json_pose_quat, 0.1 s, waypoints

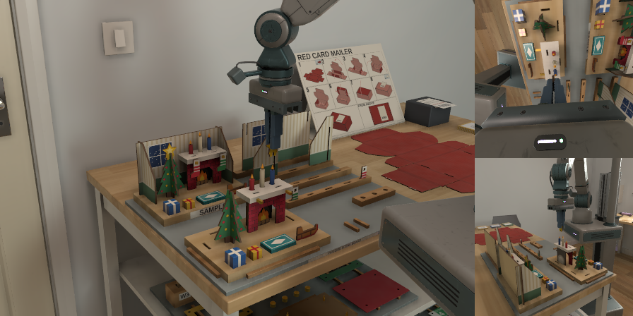R 346 370 207, 0 0 -100, 95 32 0, 3. Camera -577 711 549, 90 -26 -36, -27 -96 1
{"arm": {"position": [0.346, 0.370, 0.207], "rotation": [0.000, 0.583, 0.812, -0.001], "gripper": 0.003}}

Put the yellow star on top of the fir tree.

{"arm": {"position": [0.319, 0.415, 0.219], "rotation": [-0.001, 0.583, 0.813, 0.001], "gripper": 0.000}}
